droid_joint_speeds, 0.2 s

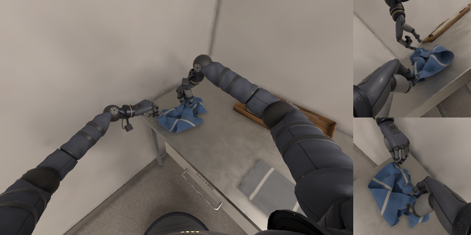R joints 69 28 -62 74 69 -79 -5, 625 -136 963, -19 -18 -96, 69 68 -26, 15, tips 15 26 124, 15 68 125, 6 44 74, -10 40 66, -21 39 60. L joints 45 26 -52 73 101 -38 -59, 631 23 896, 23 -46 -86, -36 78 -51, 0, tips 13 -46 123, 22 -51 126, 3 -48 124, -13 -47 122, -27 -49 109. Torso joints 729. Base. Head -8 49. Camera 127 -11 1438, 65 -10 -75, -15 -99 0

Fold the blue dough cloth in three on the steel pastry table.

[0.05, -0.14, -0.06, -0.18, 0.14, -0.12, -0.60, 0.84, 0.000, 0.000, 0.000, 0.000, 0.000, 0.000, 0.000, 0.000, 0.000, 0.000, 0.000, 0.000, 0.000, 0.000, 0.000, -0.21, -0.01, 0.24, 0.03, 0.23, 0.07, -0.33, 1.00, 0.000, 0.000, 0.000, 0.000, 0.000, 0.000, 0.000, 0.000, 0.000, 0.000, 0.000, 0.000, 0.000, 0.000, 0.000, 0.000, 0.000, 0.000, 0.00, 0.00, 0.00]
